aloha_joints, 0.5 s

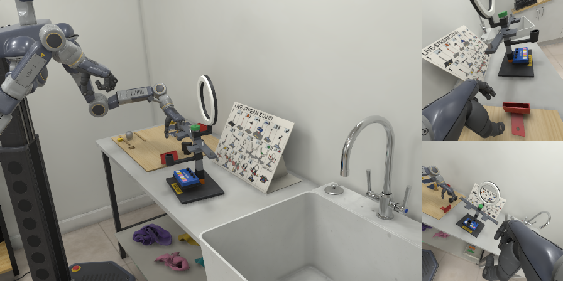R joints 91 77 -46 110 106 -99 0, 347 -332 492, -7 16 -98, 91 42 0, 23, tips 16 20 107, 17 74 107, 6 43 74, -10 40 66, -22 39 59. L joints 48 26 -39 72 54 -76 -43, 501 236 125, -16 -24 -96, -84 55 0, 59, tips 15 -10 125, 24 -84 126, 6 -84 125, -10 -40 66, -21 -39 59. Torso joints 741. Base. Camera 725 -1693 828, -2 93 -36, 100 0 -8
[0.841, 0.461, -0.681, 1.250, 0.935, -1.335, -0.745, 0.62, 0.015, -0.010, 0.125, 0.024, -0.084, 0.126, 0.006, -0.084, 0.125, -0.010, -0.040, 0.066, -0.021, -0.039, 0.059, 1.581, 1.350, -0.810, 1.919, 1.849, -1.723, 0.001, 0.24, 0.016, 0.020, 0.107, 0.017, 0.074, 0.107, 0.006, 0.043, 0.074, -0.010, 0.040, 0.066, -0.022, 0.039, 0.059, 0.741, 0.000, 0.000, 0.000]

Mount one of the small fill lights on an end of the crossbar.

[0.735, 0.708, -0.566, 0.761, 1.089, -1.204, -0.874, 0.62, 0.015, -0.009, 0.125, 0.024, -0.084, 0.125, 0.006, -0.084, 0.125, -0.010, -0.040, 0.067, -0.021, -0.039, 0.059, 1.582, 1.350, -0.808, 1.920, 1.850, -1.725, 0.000, 0.24, 0.016, 0.021, 0.107, 0.017, 0.074, 0.107, 0.006, 0.044, 0.074, -0.010, 0.040, 0.066, -0.021, 0.039, 0.059, 0.741, 0.000, 0.000, 0.000]
